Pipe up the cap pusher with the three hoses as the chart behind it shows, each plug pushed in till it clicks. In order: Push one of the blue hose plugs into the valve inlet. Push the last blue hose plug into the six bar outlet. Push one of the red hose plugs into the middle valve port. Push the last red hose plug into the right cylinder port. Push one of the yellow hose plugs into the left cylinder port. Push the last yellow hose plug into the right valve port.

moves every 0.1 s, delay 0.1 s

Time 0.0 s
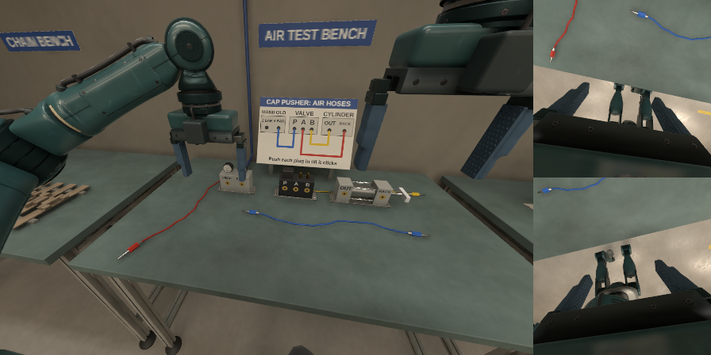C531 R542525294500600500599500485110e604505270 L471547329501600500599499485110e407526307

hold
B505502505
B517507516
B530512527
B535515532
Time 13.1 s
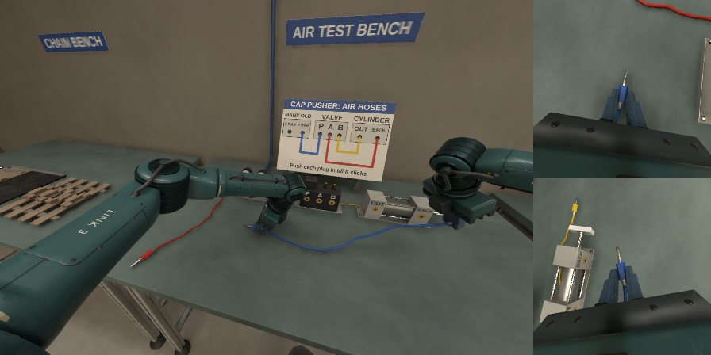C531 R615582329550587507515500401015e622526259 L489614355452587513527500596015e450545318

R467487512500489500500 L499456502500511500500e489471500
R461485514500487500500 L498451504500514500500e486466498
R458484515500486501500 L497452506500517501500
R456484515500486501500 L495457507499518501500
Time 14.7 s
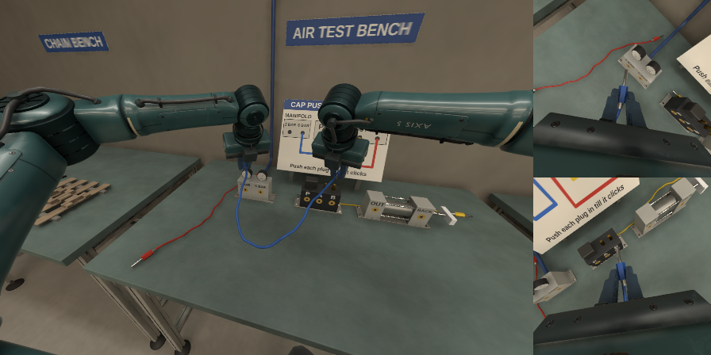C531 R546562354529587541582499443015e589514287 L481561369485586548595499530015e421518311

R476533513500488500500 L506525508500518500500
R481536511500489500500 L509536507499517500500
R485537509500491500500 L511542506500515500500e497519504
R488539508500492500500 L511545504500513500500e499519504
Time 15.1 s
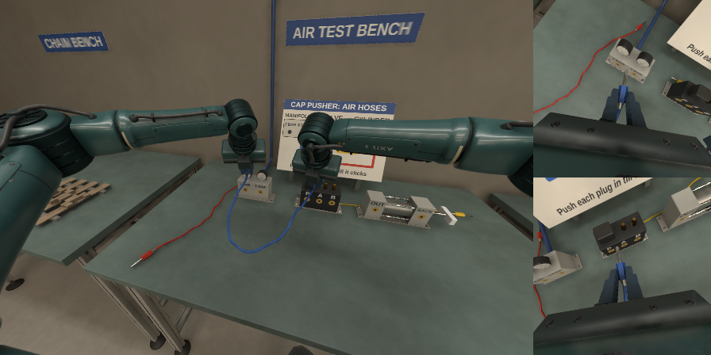C531 R535575360521587545591500459015e583521292 L483571372499587550600500503015e417524311

R490539508500493500500 L511545503500511500500e500522504
R492539507500493500500 L511544503500510500500e504522505
R493537506501494500500 L511542503500509499500e504520504
R495534505501495501500 L510540502500508499500e506519504
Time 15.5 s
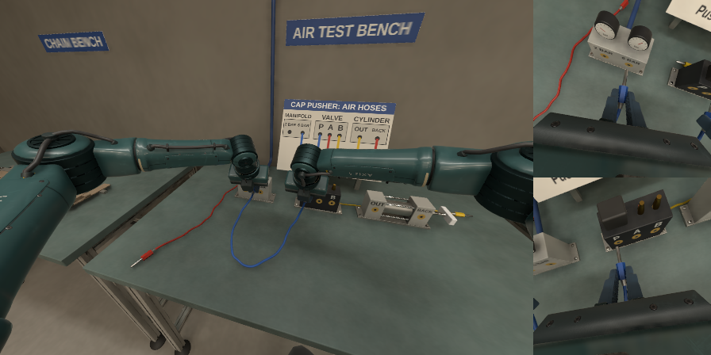C531 R530592363516587547595499469015e581530295 L488590374507586550599500486015e418533313

R496528504500496501500 L508534501500506500500
R498519503500497500500 L506522501500504500500
R498511501 L503511501500503500500
R499505500 L501505500
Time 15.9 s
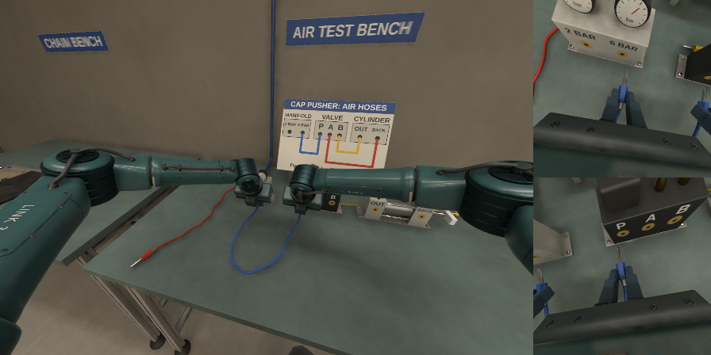C531 R528604365513587548597500475015e579537296 L491604375512586549597500477015e420540314

L500502500
hold
hold
hold
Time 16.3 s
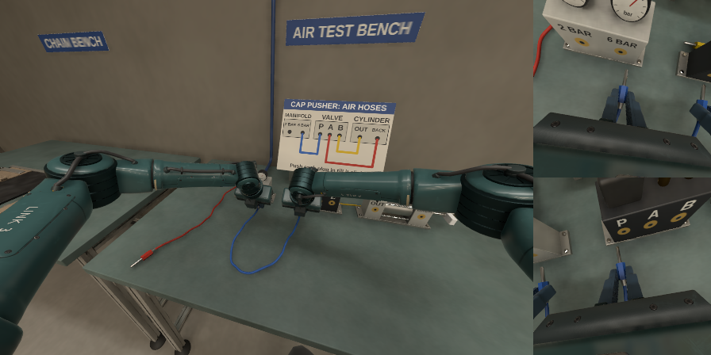C531 R528605365513586549597500475015e579537296 L492606375512586549597500475015e420541315

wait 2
R504499501 L497498504
R509498503 L495497508
R512497506499499500500 L493497513499499500500
R512498508 L494497515
R509499510 L497498514
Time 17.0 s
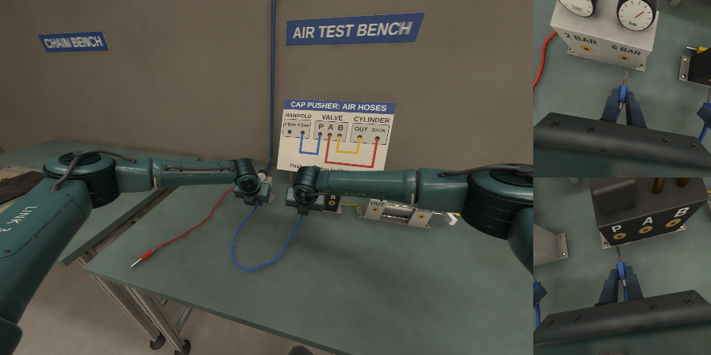C531 R531605367512587548597500476015e581537296 L490605378512587548597500476015e420541315

R504500509 L501499511
R502500508 L502500509
R502500507 L502500507
L501500505
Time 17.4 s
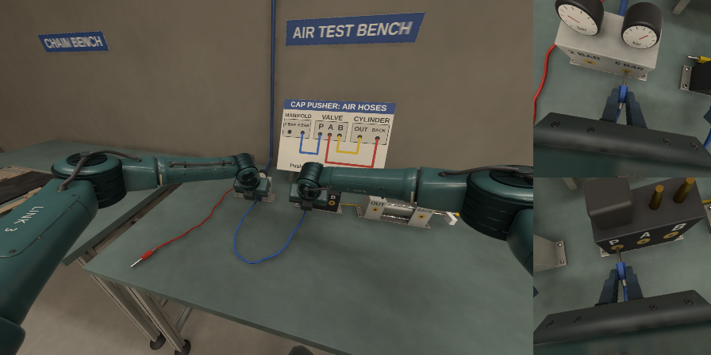C531 R534604370512587548597500476015e581538296 L489604383512587548597500476015e422541315

hold
R500500500
hold
R500500501 L500500501
R501500505 L501499505
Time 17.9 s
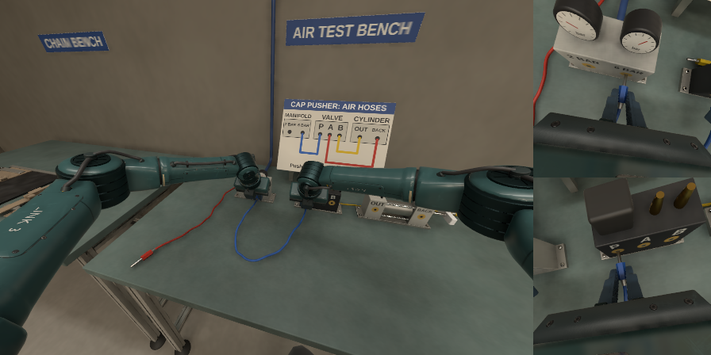C531 R534604372512587548597500476015e580538296 L490604385512587548597500476015e423542316

R503500510 L502499510
R504501513 L503500514501500500500
R504501516501500500500 L504500517503500499500
R504501515 L504500517
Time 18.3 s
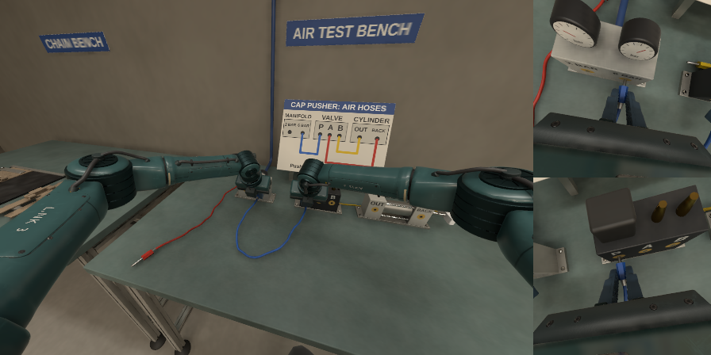C531 R535604375512587547597500476015e579539297 L490604388512587547597500476015e426543317

R505501518 L505499520e513500504
R505501518 L505499518e511499502
R504501514 Le506499502
L503499510
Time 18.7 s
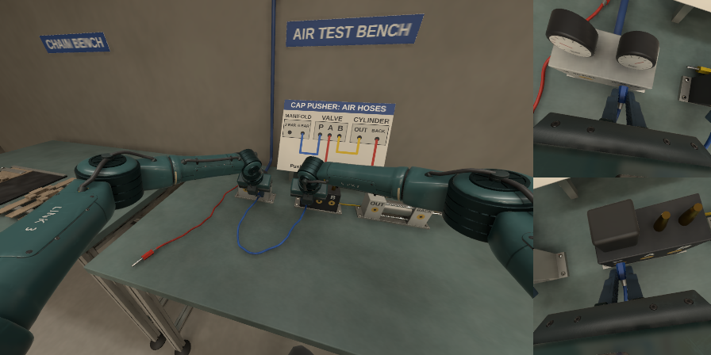C531 R536604378512588547597499476015e577540298 L491605391511588547597500476015e429543318

hold
L503499510
R502501506 L502499506502500499500
R501500503 L501499503
R500500500 L500499500
R500500498501500500500 L500499498
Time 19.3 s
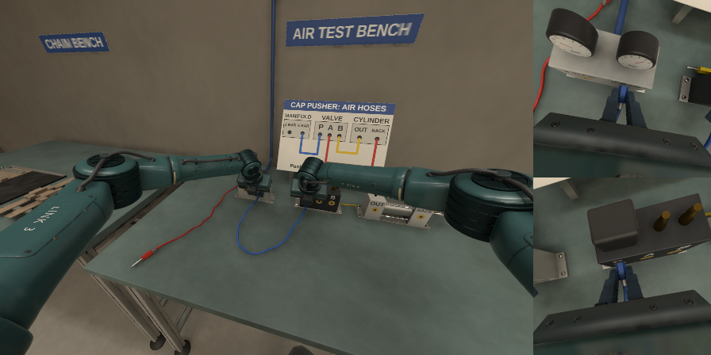C531 R535604377512587547597500476015e577540297 L491605390512587547597500476015e428543317

hold
L500498498500500500500
hold
hold
R500500498500500500514 L500498497500500500514
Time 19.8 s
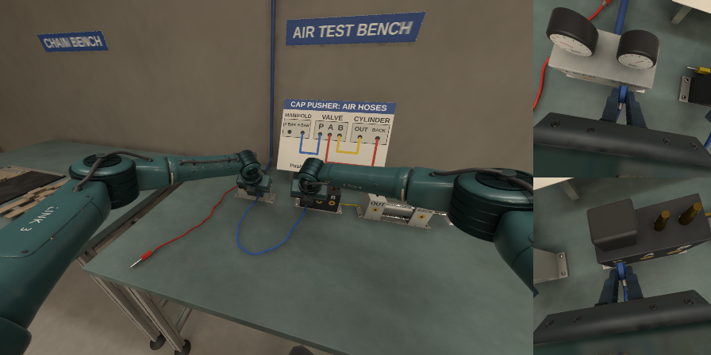C531 R535604377512587548597500476015e578539297 L491605389512587548597500476015e427543316

hold
hold
L499500500
R499498499 L499498499
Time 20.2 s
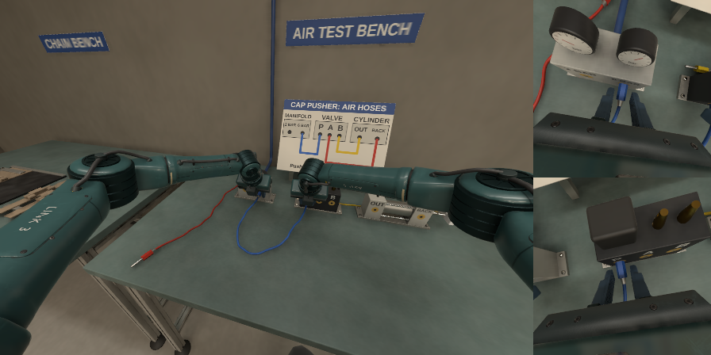C531 R535604377512587548597500476029e578539297 L491604389512587548597500476029e427542317

R499492496 L498492497
R500481491500501500500 L497482492500499500500
R501471486 L495474486500497500500
R509469480500504500500 L496473483500493500500e490481496
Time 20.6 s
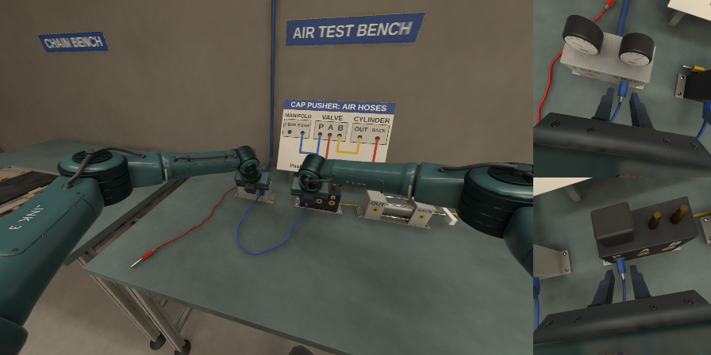C531 R535599374512587548597500475029e580537296 L490599386511587548597500477029e425540316

R523475474500509500500 L498479484500487500500e498484498
R536486472500513500500 L500489486500483500500e507489501
R545497472500516500500 L502496488500481500500
R549503472499518500500 L502499490500481501500
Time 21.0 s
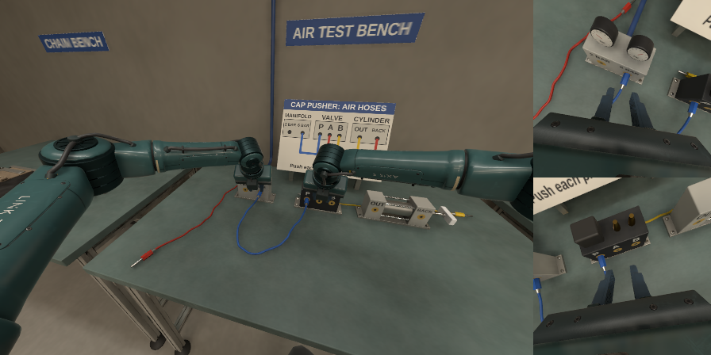C531 R546590363519587546593500462029e590529291 L489591380502587550600499497029e423534315

R550504472499519500500 L502500491500482501500
R551505472500519500500e529496478 L502502491500481500500
R551506472500518499500 L502504491500481500500
R548505473499518499500 L503504491500481500500
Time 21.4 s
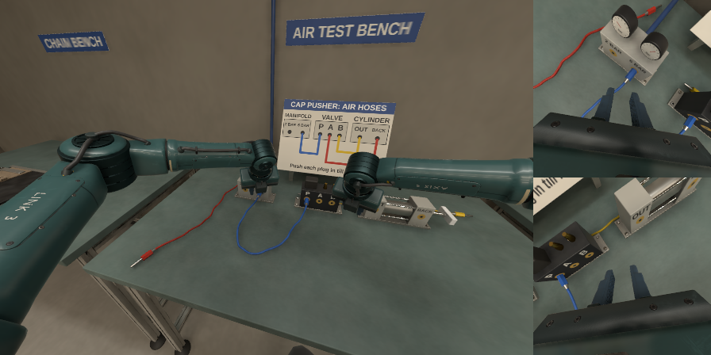C531 R567592351530587540579501438029e603528282 L490592376488587548597500525029e429533316

R544505475499516500500 L503504491500482500500
R535503479500513500500 L503504491500481500500e519500502
R524502486500509500500 L503504491500481500500e518499501
R512501493500505500500 L503503491500482500500
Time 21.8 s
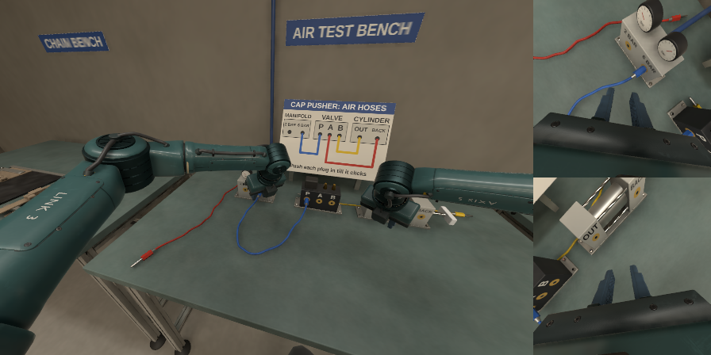C531 R584594341538587532564500423029e613529273 L491594372475587543586500551029e437534317

R505501497 L503504491500482500500
L504504491500481500500
L504504490500481500500
L503504490500482500500
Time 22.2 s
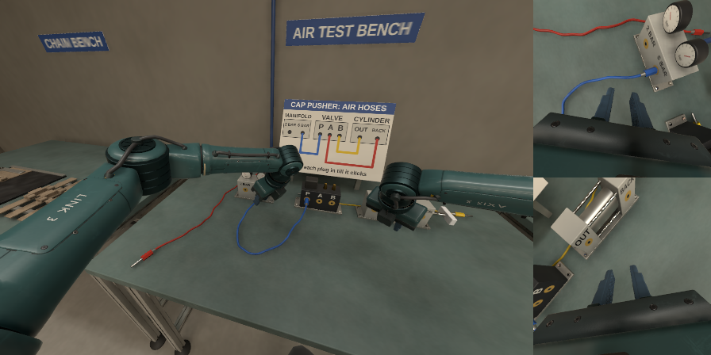C531 R586594339539587531562500421029e615529271 L493595368464587534568500573029e444535318

L503504490500482500500
L504504490500481500500
L504503490500481500500
L504503490500482500500
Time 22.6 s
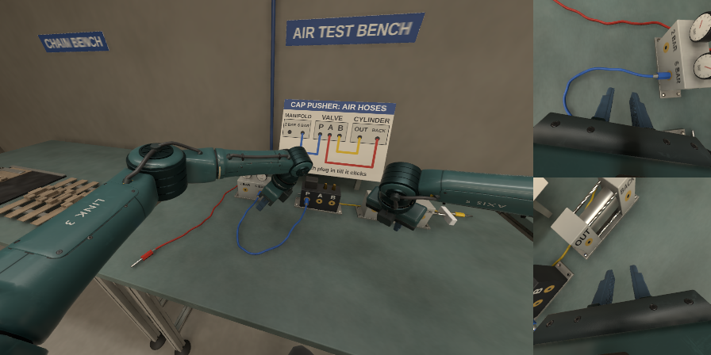C531 R586594340539587531562500421029e615529271 L494597363456587523546500589029e451538318

L505504490501482500500e516503498
L505504490501482500500
L505503490500481500500
L505504489500481500500
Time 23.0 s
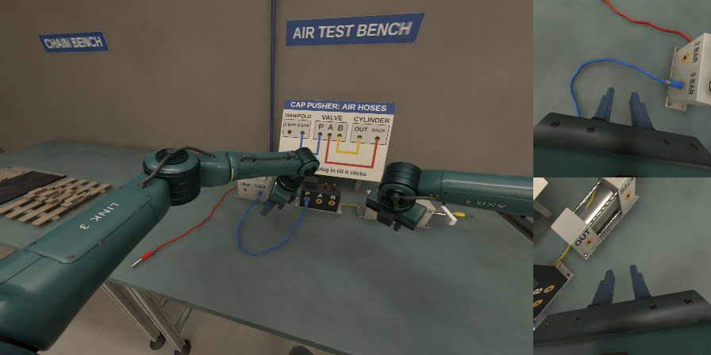C531 R586594340539587531562500421029e615529271 L496599359451587510520500598029e457540317

L505504489500482500500
L505504489500482500500
L505504490500481500500
L505504490500482500500
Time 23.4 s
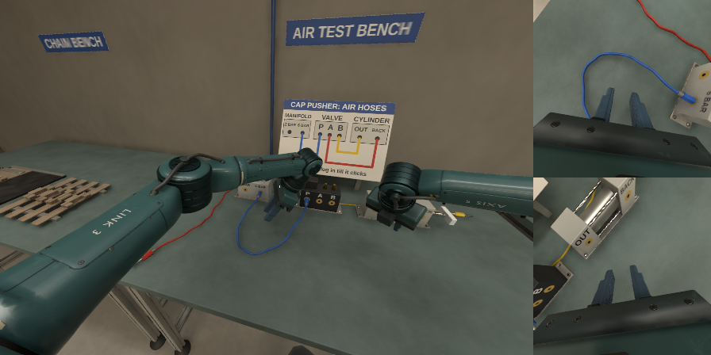C531 R586594340539587531562500421029e615529271 L498600354450587496492500600029e463543316

L505503491500484500500
L504503493500487500500
L503502495500491500500
L502501497500495500500
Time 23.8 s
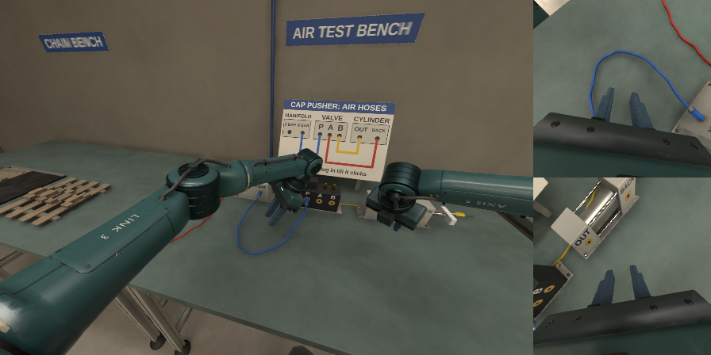C531 R586594340539587531562500421029e615529271 L500602351452587485470500595029e466546314

L501500499
hold
hold
B500500503
B501501512
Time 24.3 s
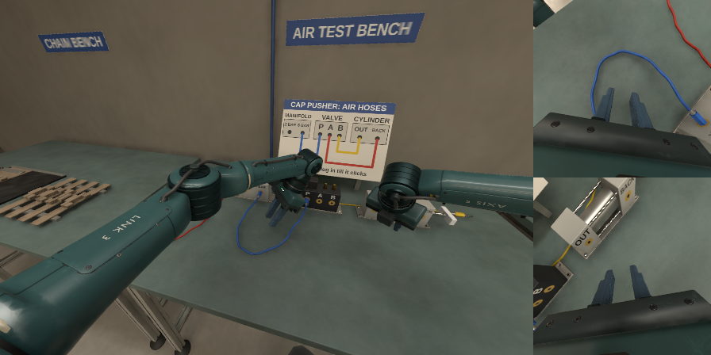C531 R586594340539587531562500421029e615529271 L501602350453587483467500595029e467547314

B501502524
R499500501 B502504537
B503505549
B503506559
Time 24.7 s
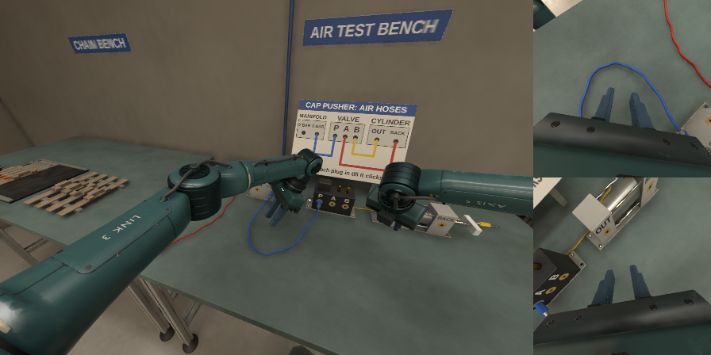C531 R586594340539587531562500421029e616529268 L500602350453587484467500595029e469547315

B503506567
B503507572
B504507576
B504507577
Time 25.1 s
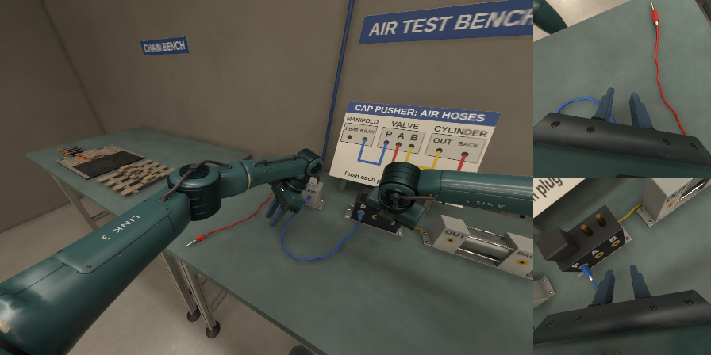C531 R586594340539587531562500421029e617529267 L500602350453587484467500595029e470547315

B504507577
B503507573
B503507567
B503506559
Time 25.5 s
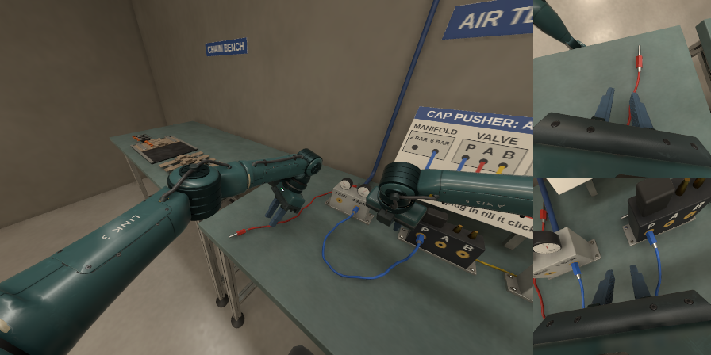C531 R586594340539587531562500421029e617529268 L501602350453587483467500595029e470546315

B503505550
B502504539
R500500500500500500500 B501502527
B501501513
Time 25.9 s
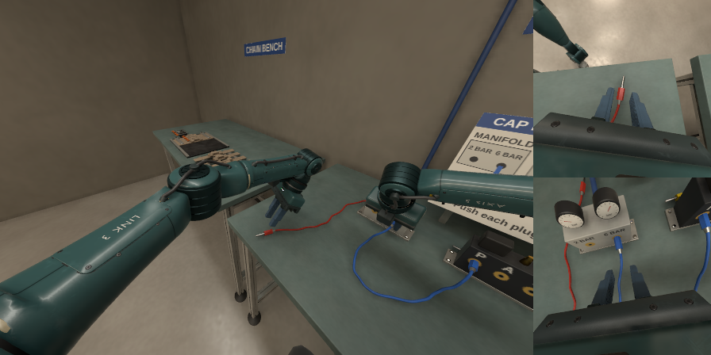C531 R586594340539587531562500421029e616529270 L501602350453587483467500595029e468546314

R501500499
hold
hold
hold
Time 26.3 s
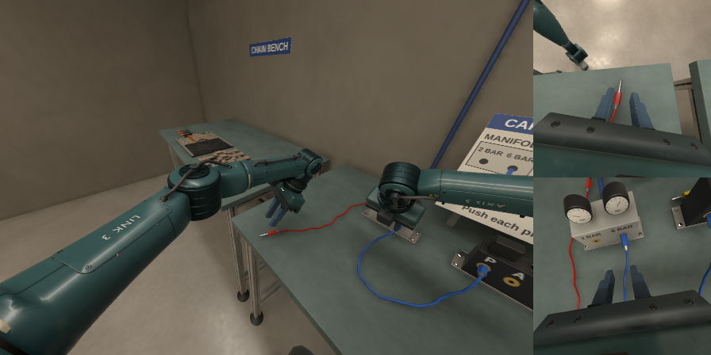C531 R586594340539587531562500421029e615529271 L501602350453587483467500595029e467547314

hold
L502505500
L504511500
L506519500
L507525500
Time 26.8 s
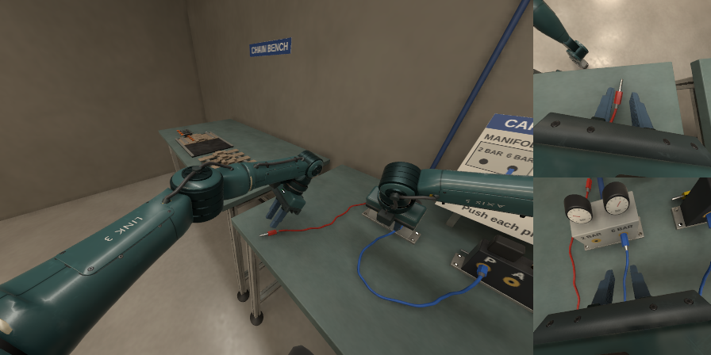C531 R586594340539587531562500421029e615529271 L501604350453587483467500595029e468548314

L505524500
L502519500
L500513500
L500508500
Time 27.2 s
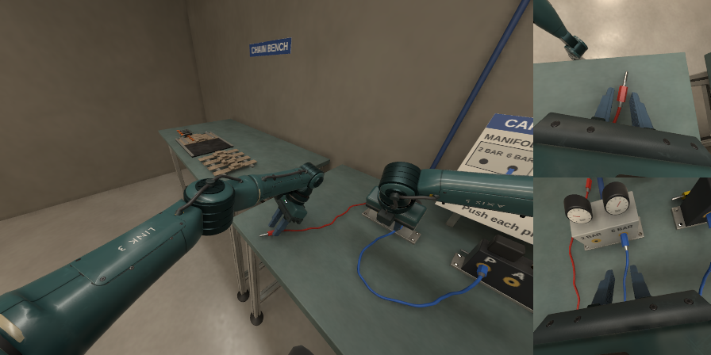C531 R586594340539587531562500421029e615529271 L503613350453586483467501594029e473553311

L500504500
hold
hold
hold
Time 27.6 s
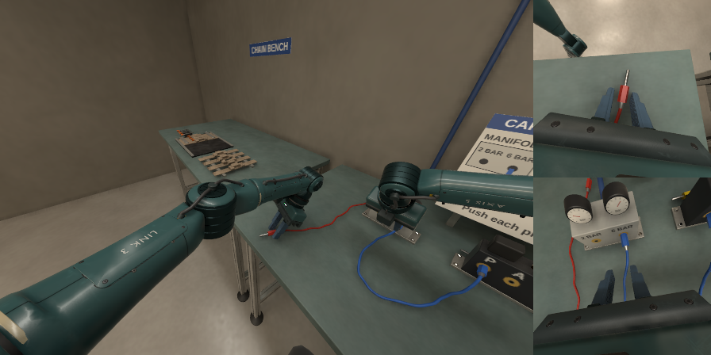C531 R586594340539587531562500421029e615529271 L503616350453587483467500595029e473554311

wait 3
L500501501
L500502501500500500472
hold
hold
